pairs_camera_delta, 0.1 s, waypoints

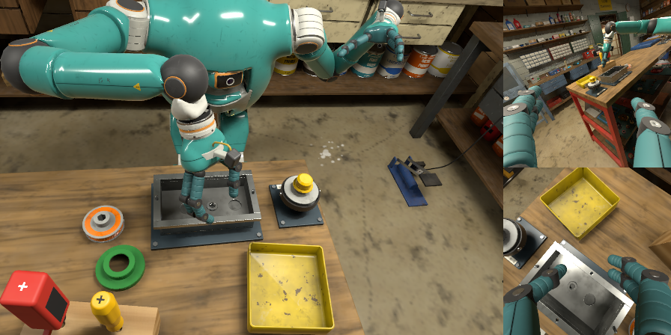R -60 64 647, 17 83 53, -63 50 -59, 60, tips 0 -39 145, 12 38 147, -12 38 147. L 309 -298 916, -45 69 -56, -86 -16 48, 126, tips 0 75 145, 12 -74 147, -12 -74 147. Base. Camera 665, 13 -64 -76

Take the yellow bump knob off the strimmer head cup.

R: position x=+45 y=-17 z=+15 rotation rx=-3.2 ry=-1.0 rz=-6.3 grip=+1 thumb thumb_x=+0 thumb_y=+0 thumb_z=+0 index index_x=+0 index_y=+1 index_z=+0 | L: position x=+0 y=+0 z=+0 | base forward=+0 left=+0 turn_left=+0.0
